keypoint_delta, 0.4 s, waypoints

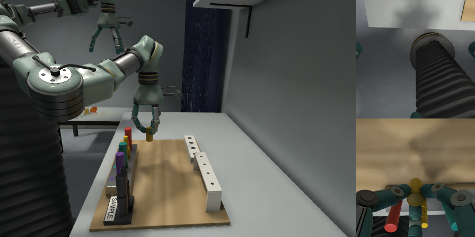R -82 265 646, 2 100 0, -44 1 -90, 16, tips 0 -16 146, 14 8 146, -14 8 146. L -302 39 1011, 0 100 0, 61 0 -79, 142, tips 0 82 147, 71 -41 147, -71 -41 147. Base. Camera 400, 1 33 94, 100 -4 0

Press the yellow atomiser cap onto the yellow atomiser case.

R428467481490501486503500513t500516492i481488488m519489489 L500500500 B500500500
